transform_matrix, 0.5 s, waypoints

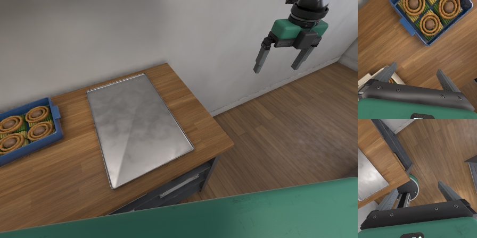R 489 -350 297, 0 0 -100, 0 -100 0, 110. L 377 688 170, 15 -7 -99, -44 -90 0, 110. Base. Camera 126 -9 578, 60 -9 -80, -14 -99 0
right matrix: 1.000 -0.001 -0.001 0.489 -0.001 -1.000 0.000 -0.350 -0.001 0.000 -1.000 0.297; gripper: 0.110
left matrix: 0.886 -0.440 0.148 0.377 -0.434 -0.898 -0.071 0.688 0.164 -0.002 -0.986 0.170; gripper: 0.110
base: 0.000 0.000 0.000

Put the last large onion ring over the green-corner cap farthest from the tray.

right matrix: 1.000 -0.001 0.000 0.489 -0.001 -1.000 0.001 -0.350 0.000 -0.001 -1.000 0.297
left matrix: 0.886 -0.440 0.146 0.373 -0.434 -0.898 -0.068 0.691 0.161 -0.003 -0.987 0.171
